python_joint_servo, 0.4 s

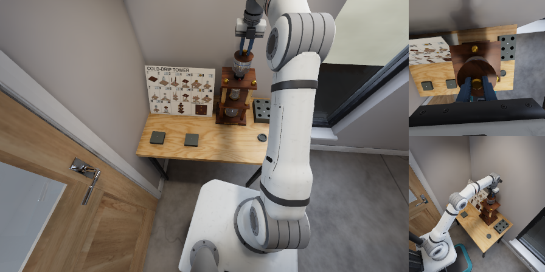R joints -16 41 56 0 82 5, 700 183 438, 0 0 -100, 19 -98 0, 23. Torso joints 548. Camera -11 169 844, 50 14 -86, 27 -96 0
arm.servo_j([-0.278, 0.724, 0.979, 0.002, 1.435, 0.085])
arm.gripper.move(0.023)
torso.move(0.548)

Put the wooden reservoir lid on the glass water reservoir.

arm.servo_j([-0.278, 0.723, 0.989, 0.002, 1.426, 0.085])
arm.gripper.move(0.034)
